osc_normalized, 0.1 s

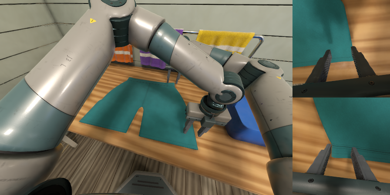R 745 -134 64, 10 -2 -99, 15 99 0, 52. L 358 -187 64, 0 0 -100, -14 -99 0, 52. Base. Head 5 45. Camera 137 5 491, 70 6 -71, 9 -100 0

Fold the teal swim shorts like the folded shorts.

[0.000, 0.003, -0.020, 0.000, 0.000, 0.000, 0.19, 0.000, 0.004, -0.018, 0.000, 0.000, 0.000, 0.19, 0.000, 0.000, 0.000, 0.000, 0.000]
